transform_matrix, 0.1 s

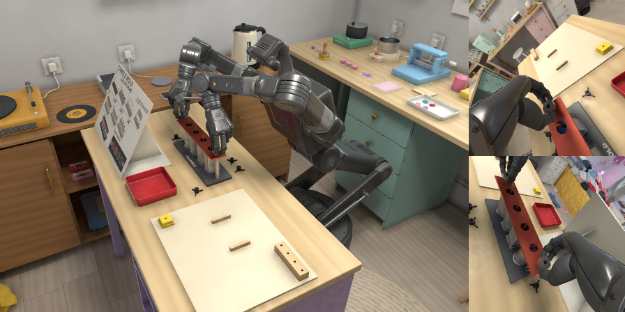R 523 -149 136, 0 0 -100, 77 63 0, 21, tips 15 29 124, 24 64 125, 5 64 125, -10 42 56, -22 41 51. L 522 124 136, 0 1 -100, -6 -100 -1, 21, tips 15 -28 124, 24 -64 125, 6 -65 125, -10 -42 56, -22 -41 51. Base. Camera 1010 1127 878, -40 -72 -57, -88 48 0
right matrix: -0.633 0.774 0.000 0.523 0.774 0.633 0.000 -0.149 0.000 0.000 -1.000 0.136; gripper: 0.021; thumb: 0.015 0.029 0.124; index: 0.024 0.064 0.125; middle: 0.005 0.064 0.125; ring: -0.010 0.042 0.056; little: -0.022 0.041 0.051
left matrix: 0.998 -0.062 0.001 0.522 -0.062 -0.998 0.005 0.124 0.001 -0.005 -1.000 0.136; gripper: 0.021; thumb: 0.015 -0.028 0.124; index: 0.024 -0.064 0.125; middle: 0.006 -0.065 0.125; ring: -0.010 -0.042 0.056; little: -0.022 -0.041 0.051
base: 0.000 0.000 0.000

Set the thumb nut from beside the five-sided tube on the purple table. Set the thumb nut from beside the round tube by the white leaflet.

right matrix: -0.685 0.729 -0.002 0.523 0.729 0.685 -0.001 -0.148 0.001 -0.002 -1.000 0.138; gripper: 0.006; thumb: 0.016 0.048 0.118; index: 0.023 0.056 0.123; middle: 0.005 0.054 0.121; little: -0.021 0.041 0.052
left matrix: 1.000 -0.001 -0.002 0.522 -0.001 -1.000 0.003 0.124 -0.002 -0.003 -1.000 0.137; gripper: 0.006; thumb: 0.016 -0.046 0.119; index: 0.023 -0.056 0.123; middle: 0.006 -0.056 0.122; little: -0.021 -0.041 0.051
